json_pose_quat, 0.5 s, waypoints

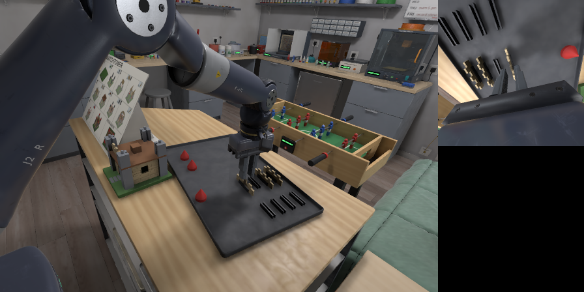R 635 70 54, 0 -1 -100, -98 18 0, 17. Base. Camera 238 -267 429, 56 66 -50, 78 -62 6
{"arm": {"position": [0.635, 0.070, 0.054], "rotation": [0.002, 0.640, -0.769, 0.002], "gripper": 0.017}, "base": [0.000, 0.000, 0.000]}

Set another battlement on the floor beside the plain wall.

{"arm": {"position": [0.634, 0.071, 0.028], "rotation": [-0.001, 0.640, -0.769, 0.001]}}
